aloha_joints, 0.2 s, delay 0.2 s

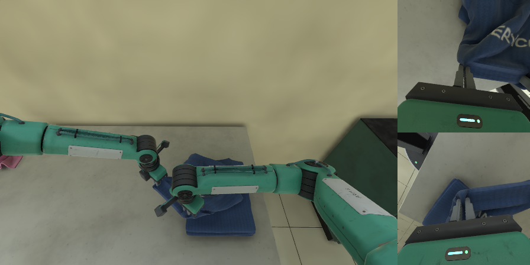R joints 54 15 -89 110 55 -94 -46, 382 40 959, 0 0 -100, 64 77 0, 9. L joints 84 39 -116 109 75 -63 35, 493 170 958, -1 -1 -100, -64 -76 2, 4. Torso joints 822. Base. Head 0 46. Camera 137 1 1614, 69 0 -72, 0 -100 0
[1.457, 0.674, -2.025, 1.906, 1.305, -1.104, 0.612, 0.03, 0.946, 0.255, -1.550, 1.927, 0.954, -1.640, -0.808, 0.08, 0.822, 0.000, 0.000, 0.000, -0.002, 0.799]

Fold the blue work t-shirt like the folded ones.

[1.466, 0.672, -2.031, 1.867, 1.328, -1.094, 0.398, 0.01, 0.908, 0.175, -1.534, 1.877, 0.920, -1.681, -0.624, 0.07, 0.822, 0.000, 0.000, 0.000, -0.002, 0.799]
